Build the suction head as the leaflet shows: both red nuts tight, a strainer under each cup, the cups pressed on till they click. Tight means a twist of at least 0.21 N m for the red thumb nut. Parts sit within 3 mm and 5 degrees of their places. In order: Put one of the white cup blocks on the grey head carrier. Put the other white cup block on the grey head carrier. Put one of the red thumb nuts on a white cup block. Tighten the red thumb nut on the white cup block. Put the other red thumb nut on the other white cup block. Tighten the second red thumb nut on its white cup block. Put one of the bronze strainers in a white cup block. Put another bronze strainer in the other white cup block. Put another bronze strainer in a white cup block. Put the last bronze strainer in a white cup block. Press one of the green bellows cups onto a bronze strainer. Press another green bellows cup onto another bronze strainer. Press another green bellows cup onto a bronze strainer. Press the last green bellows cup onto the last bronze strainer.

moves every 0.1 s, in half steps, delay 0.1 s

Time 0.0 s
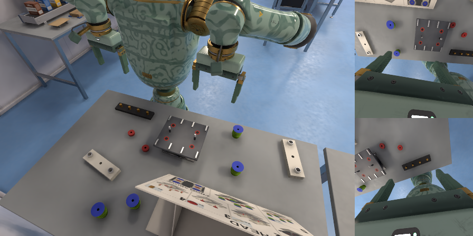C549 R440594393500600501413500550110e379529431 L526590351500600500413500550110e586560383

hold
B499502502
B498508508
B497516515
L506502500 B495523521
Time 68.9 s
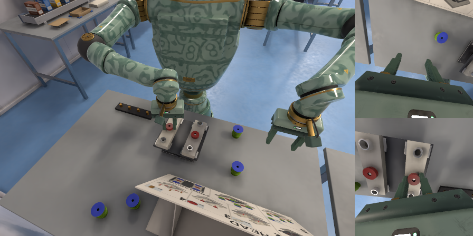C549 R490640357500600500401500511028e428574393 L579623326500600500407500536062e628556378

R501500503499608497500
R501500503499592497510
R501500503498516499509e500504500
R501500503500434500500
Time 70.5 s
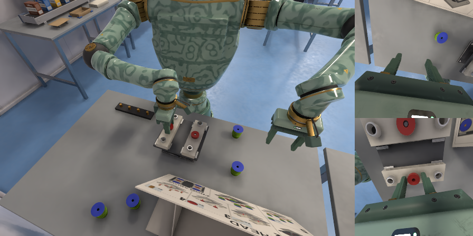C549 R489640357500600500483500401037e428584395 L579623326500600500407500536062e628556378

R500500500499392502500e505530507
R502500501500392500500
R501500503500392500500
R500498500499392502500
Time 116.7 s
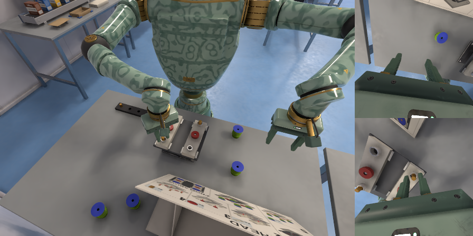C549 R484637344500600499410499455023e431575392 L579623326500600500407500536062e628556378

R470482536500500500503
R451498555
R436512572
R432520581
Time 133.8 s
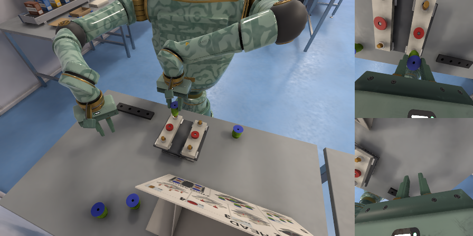C549 R439623341500600500411500455023e407569406 L495626371500600499407500536031e562545361

L499526502
L502516501
L502508501
hold
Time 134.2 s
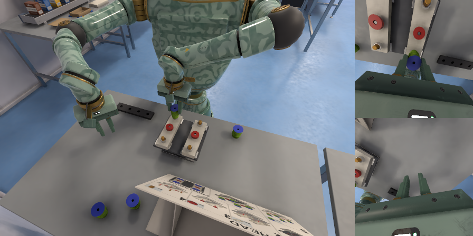C549 R439623341500600500411500455023e407569406 L495629371500600500407500536032e562548361

hold
L500492500
L502478501
L502466501
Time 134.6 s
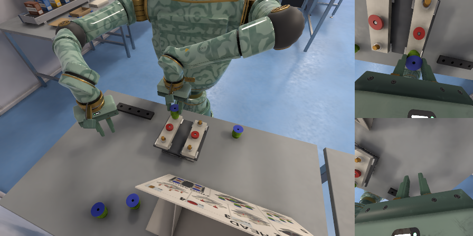C549 R439623341500600500411500455023e407569406 L495628370500600500407500536037e562548361

L499466497
L494478485
L492492473
L495500481
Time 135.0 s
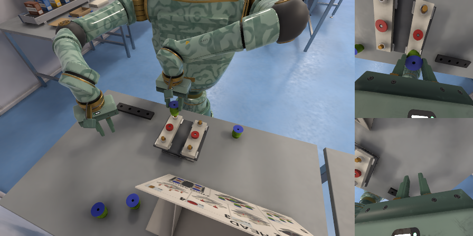C549 R439623341500600500411500455023e407569406 L495623368500600500407500536039e563544362

L498500495
hold
hold
hold
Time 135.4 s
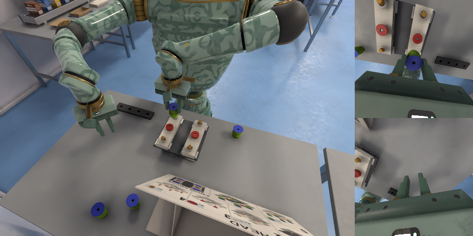C549 R439623341500600500411500455023e407569406 L494623367500600500407500536039e563545361

L505502516
L508508530
L507516525
L501522510
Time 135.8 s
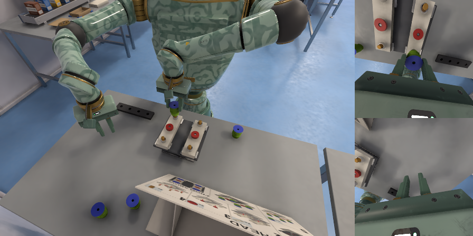C549 R439623341500600500411500455023e407569406 L495624370500600500407500536039e563545361

L501528503
L500528500
L500518500
hold
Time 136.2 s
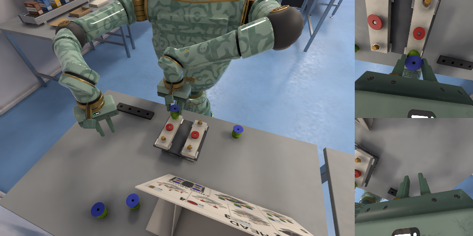C549 R439623340500600500411500455023e407569406 L495630371500600500407500536039e562548361

L501500503
hold
hold
L501506503
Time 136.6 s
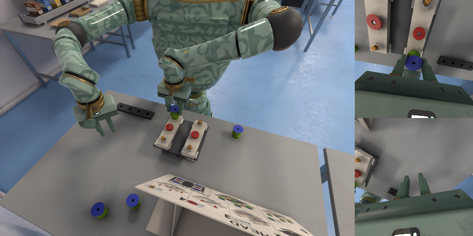C549 R439623341500600500411500455023e407569406 L495631371500600500407500536039e562549361

L501512503
L501516503
L501520503
L501520503
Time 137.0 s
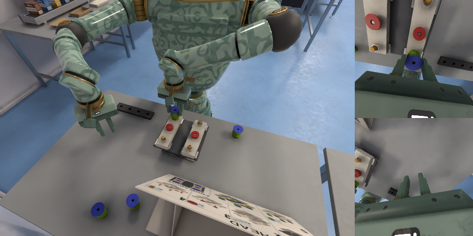C549 R439623341500600500411500455023e407569406 L495632370499600499407500536039e561549361

hold
hold
L501506503
L501496503
L501492503
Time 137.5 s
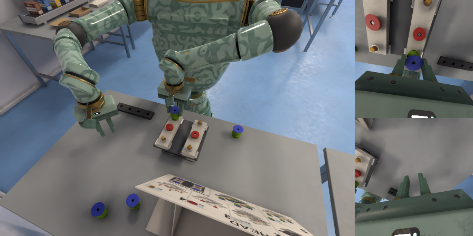C549 R439623340500600500411500455023e407569406 L495632370499600500407499536039e562550360

hold
hold
hold
L501498503500500500500
hold
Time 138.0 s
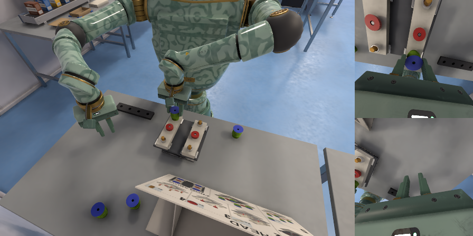C549 R439623340500600500411500455023e407569406 L495632370499600500407499536039e562550360

hold
hold
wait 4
L501498503500500500512
hold
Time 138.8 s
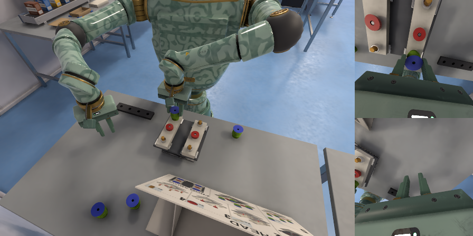C549 R439623340500600500411500455023e407569406 L495632370499600500407499536039e562550360

hold
L500484500498500499500
L502458501
L512450502
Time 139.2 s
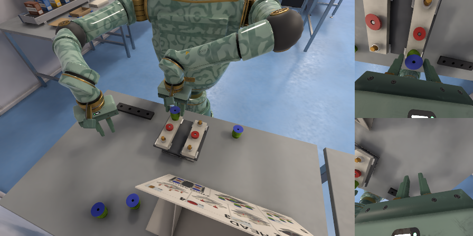C549 R439623341500600500411500455023e407569406 L495631370499600500407499536051e562549361

L531458499
L556476495501500498500
L580494492
L592508492
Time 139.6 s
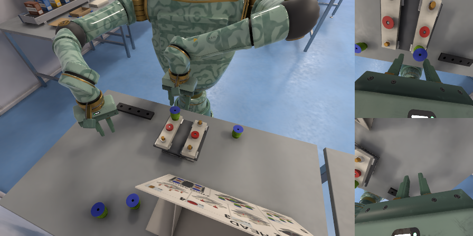C549 R439623341500600500411500455023e407569406 L500622370499600500407499536051e570542361

L593516493
L592526492
L592534492
L589536493
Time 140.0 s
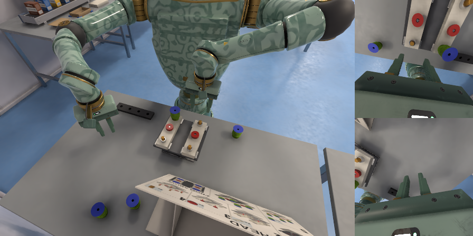C549 R439623341500600500411500455023e407569406 L522625368499600500407499536051e590544362

L587538492
L587540492
L589540493
L582538493
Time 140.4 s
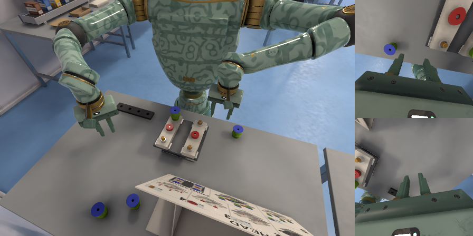C549 R439623341500600500411500455023e407569406 L542634366499600500407499536051e609551366

L576538495
L559536497
L537532496e532530520
L518524496e515532511
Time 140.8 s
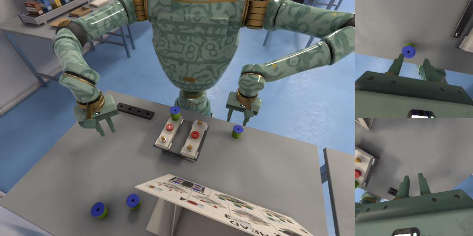C549 R439623341500600500411500455023e407569406 L557642365499600500407499536051e624558375

L506516497e507522504
L500508496
L499504497
hold
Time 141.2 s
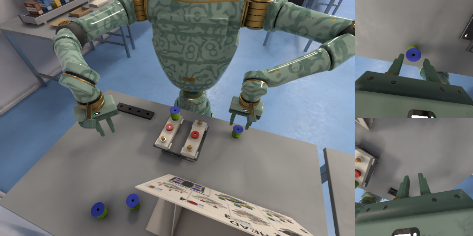C549 R439623341500600500411500455023e407569406 L561647364500600500407500536051e626563376

hold
L500502500
L499510497
L499518497
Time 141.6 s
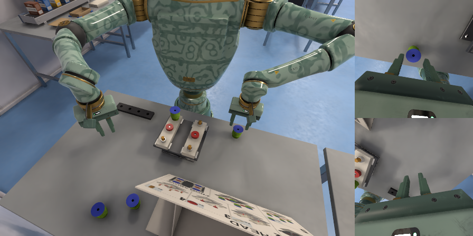C549 R439623341500600500411500455023e407569406 L561647363500600500407500536051e626563376

L501524498
L501528498499500502500
L500522500
L499512502
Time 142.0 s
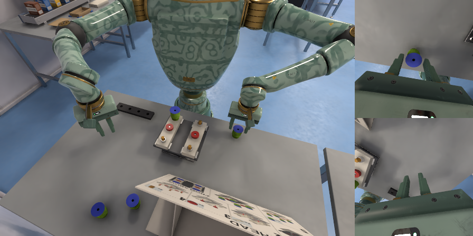C549 R439623341500600500411500455023e407569406 L561653363500600500407500536051e625566375

hold
L500502500
L502500501498500499478
hold
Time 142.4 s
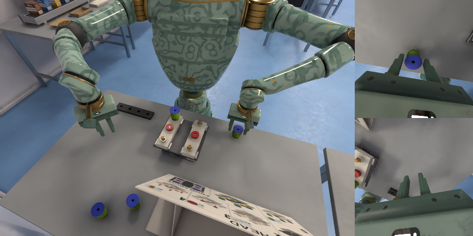C549 R439623341500600500411500455023e407569406 L561655363499600500407499536051e624567375

L500498500500500500500
hold
hold
hold
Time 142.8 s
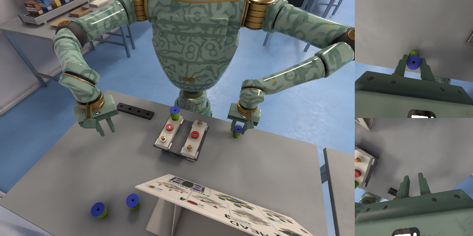C549 R439623341500600500411500455023e407569406 L561655363500600500407500536032e624567375

hold
L499484502500500500497
L499466502
L493456501
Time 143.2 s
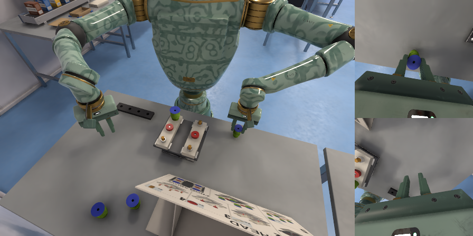C549 R439623341500600500411500455023e407569406 L561652363500600500407500536031e625566375

L480452498
L456446496
L433442492
L419442489
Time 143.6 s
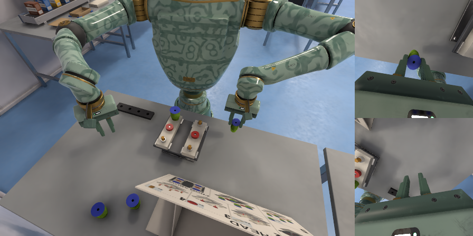C549 R439623341500600500411500455023e407569406 L554641362499600499407500536031e622561373

L414444490
L414446490
L412446489
L415450491
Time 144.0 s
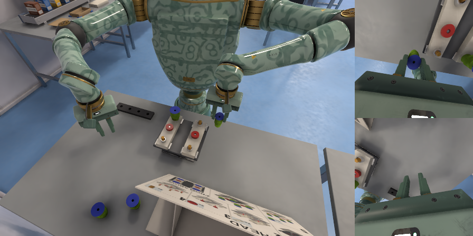C549 R439623341500600500411500455023e407569406 L537630360500600500407500536031e605552365

L424456492
L440470492
L461488496
L480500498
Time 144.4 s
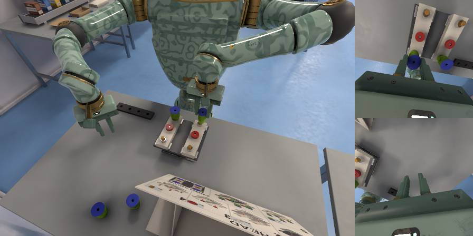C549 R439623341500600500411500455023e407569406 L519621358500600500407500536031e590546361

L496510500
L500512500
L501508503
L501504503
